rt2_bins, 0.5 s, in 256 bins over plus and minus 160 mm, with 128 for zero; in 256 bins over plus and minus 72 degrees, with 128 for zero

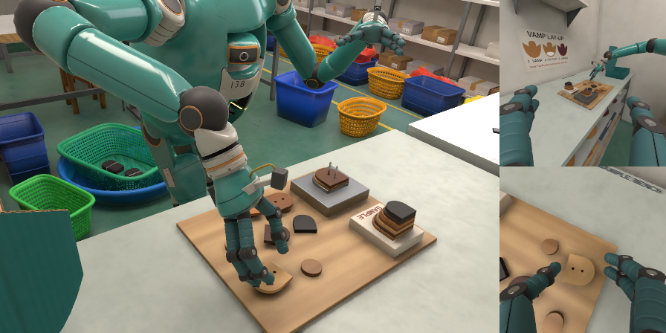R 571 -508 61, 55 1 -83, 18 -98 11, 63, tips 0 -41 145, 12 39 146, -12 40 147. L 435 124 232, 33 -94 -7, -94 -33 -4, 126, tips 0 75 145, 12 -74 147, -12 -74 147. Base. Camera 781 -884 482, -48 70 -52, 81 59 5

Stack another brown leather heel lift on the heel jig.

0 129 129 121 128 128 128 127 128 128 128 128 128 128 128 128 128 128 128 128 128 128 128 0 128 128 128 128 128 128 128 128 128 128 128 128
